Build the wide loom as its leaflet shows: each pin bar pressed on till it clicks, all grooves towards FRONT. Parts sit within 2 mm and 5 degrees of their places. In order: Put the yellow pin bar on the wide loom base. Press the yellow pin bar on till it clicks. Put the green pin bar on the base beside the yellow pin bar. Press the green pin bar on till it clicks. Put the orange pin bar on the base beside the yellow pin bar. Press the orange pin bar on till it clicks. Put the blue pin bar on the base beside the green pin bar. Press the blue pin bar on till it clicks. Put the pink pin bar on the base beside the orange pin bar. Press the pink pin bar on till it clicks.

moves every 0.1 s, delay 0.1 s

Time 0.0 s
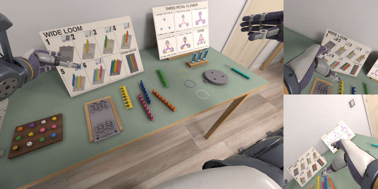C547 R577535347410530532533497594096t515488623i521606624m504606625r487607622l472604602e615602287 L436561344553551568580496440096t515512623i521394624m504394625r487393622l472396602e392598257 E477548

hold
B500495500
B500482500
B500466500
B500454500
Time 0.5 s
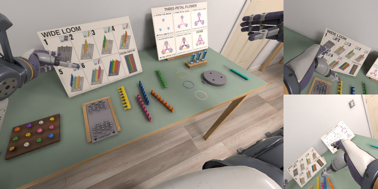C547 R578534347411531532533496594096t515488623i521606624m504606625r487607622l472604602e614602286 L436561344553551568580496440096t515512623i521394624m504394625r487393622l472396602e392598257 E477548

B500450500
B500454500
B500466500
B500484500
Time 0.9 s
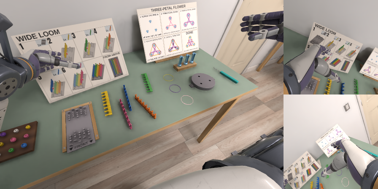C548 R577535347410530532533497594096t515488623i521606624m504606625r487607622l472604602e612602285 L436561344553551568580496440096t515512623i521394624m504394625r487393622l472396602e389598255 E476548

hold
hold
B500499500 E504501
E524505
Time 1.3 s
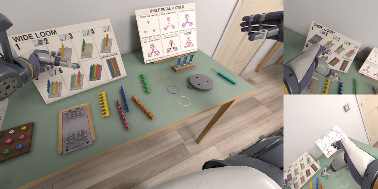C547 R578535347410530532533496594096t515488623i521606624m504606625r487607622l472604602e616602287 L436561344553551568580496440096t515512623i521394624m504394625r487393622l472396602e393598257 E477548

E553512
E578517
E584519
E567515
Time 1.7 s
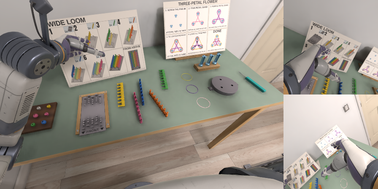C550 R602534328420530552553496585096t515488623i521606624m504606625r487607622l472604602e624602261 L463560357567551554565496424096t515512623i521394624m504394625r487393622l472396602e401597281 E489550

hold
hold
hold
hold
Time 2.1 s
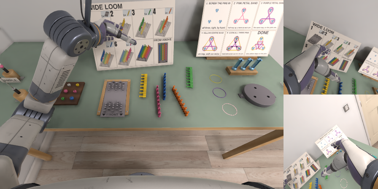C553 R617533309430530565568496574096t515488623i521606624m504606625r487607622l472604602e628601239 L487559362575551541550496413096t515512623i521394624m504394625r487393622l472396602e411596300 E500553

hold
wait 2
R500498500 L500499500
R500494500e500494500 L500494500e500494500
R500488500e499488500 L500488500e500487500
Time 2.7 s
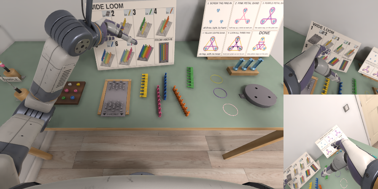C553 R618533308431530565568496573096t515488623i521606624m504606625r487607622l472604602e628601238 L487559362575551541550496413096t515512623i521394624m504394625r487393622l472396602e412596300 E500553

R500482500e499482500 L500481500e500481500
R500477500e501477500 L500477500e501478501
R500472500e504473501 L500472500e502474503
R500474500e503475501 L500475500e501476502
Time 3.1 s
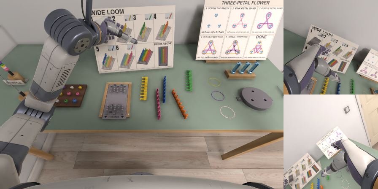C553 R618533308431530565568496573096t515488623i521606624m504606625r487607622l472604602e628600238 L487558363575551541550496413096t515512623i521394624m504394625r487393622l472396602e412596300 E500553

R500478500e501478500 L500478500e500478501
R500481500e499481499 L500481500e500480499
R500479500e500479500 L500479500e500479500
R500479500e500479500 L500479500e500479500
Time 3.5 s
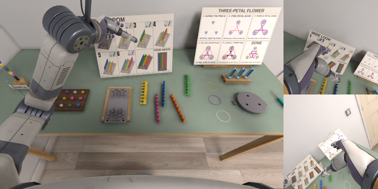C553 R618531308431530565568496573096t515488623i521606624m504606625r487607622l472604602e629599238 L487557363575551541550496413096t515512623i521394624m504394625r487393622l472396602e412595301 E500553

R500480500e500480500 L500479500e500480500
R500480500e500480500 L500480500e500480500
R500481500e499481500 L500481500e500480499
R500480500e499480500 L500480500e500480499
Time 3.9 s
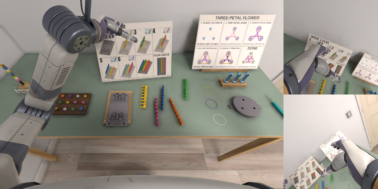C553 R618531308431530565568496573096t515488623i521606624m504606625r487607622l472604602e629599238 L487557363575551541550496413096t515512623i521394624m504394625r487393622l472396602e412595301 E500553

R500479500e500479500 L500479500e500479500
R500480500e500480500 L500480500e500479500
R500480500e500480500 L500480500e500480500
R500482500e498482500 L500482500e499481498
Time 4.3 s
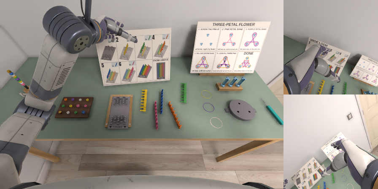C553 R618531308431530565568496573096t515488623i521606624m504606625r487607622l472604602e629599238 L487557363575551541550496413096t515512623i521394624m504394625r487393622l472396602e412595301 E500553

R500487500e496487499 L500487500e498485496
hold
R500499500
hold
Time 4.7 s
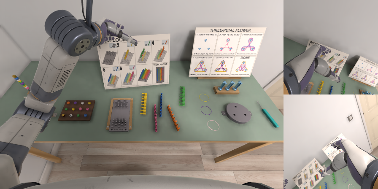C553 R618533308431530565568496573096t515488623i521606624m504606625r487607622l472604602e628601238 L487559363575551541550496413096t515512623i521394624m504394625r487393622l472396602e412596300 E500553

hold
hold
hold
Li499500500m500504500
Li498500500m500524497r500516501l500505502
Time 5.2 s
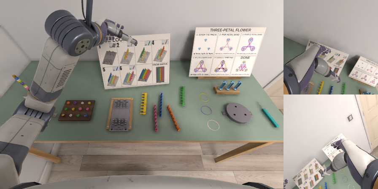C553 R618533308431530565568496573096t515488623i521606624m504606625r487607622l472604602e628601238 L487559363575551541550496413096t515512623i521394624m504394625r487393622l472396602e412596300 E500553

Li496500500m501551480r500543492l502529507
Li495500500m502555456r502562465l506558491
Lm502535456r503549448l507559463
Lm501513473l505534455
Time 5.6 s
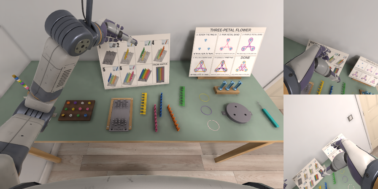C553 R618533308431530565568496573096t515488623i521606624m504606625r487607622l472604602e628601238 L487559363575551541550496413078t515512623i517394624m505444605r488438612l474427608e412596300 E500553

Lr501504480l501507466
Lm500501495r500500495l500500489
Lr500499495l500500495
Ri499500500m500496500 Ll500500498
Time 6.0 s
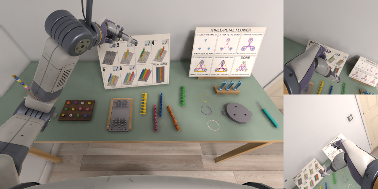C553 R618533308431530565568496573096t515488623i521606624m504606625r487607622l472604602e628601238 L487559363575551541550496413071t515512623i515396624m506457577r490461570l479461562e412596300 E500553

Ri497500500m500476497r500484501l500495502 Lr500500498
Ri496500500m501449480r500456492l502471507 Lr500500499
Ri495500500m502445456r502438465l506442491
Rm502465456r503452448l507441463
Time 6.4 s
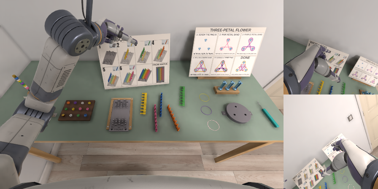C553 R618533308431530565568496573090t515488623i518606624m504580621r487587622l472595606e628601238 L487559363575551541550496413071t515512623i515396624m506457574r490460567l478461560e412596300 E500553

Rm501487473r502478457l505466455
Rl501493468
Rm500499495r500500495l500501489
Rr500500498
